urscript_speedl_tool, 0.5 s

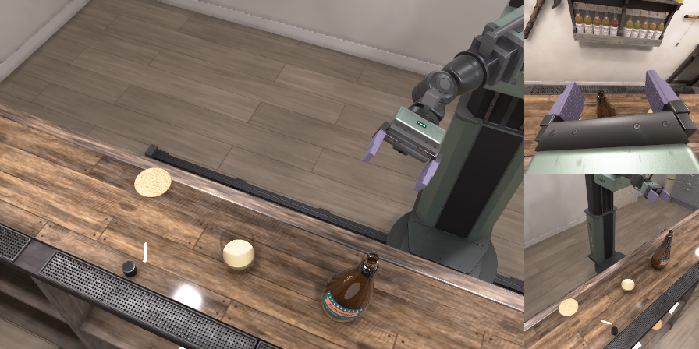R 232 748 586, -49 19 -85, -86 -28 43, 94. Camera 2129, -1 79 61, 100 1 0

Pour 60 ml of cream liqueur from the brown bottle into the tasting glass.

speedl(in_tool([-0.064, -0.019, 0.013, 0.00, 0.00, 0.00]), a=5)
rq_move(0)
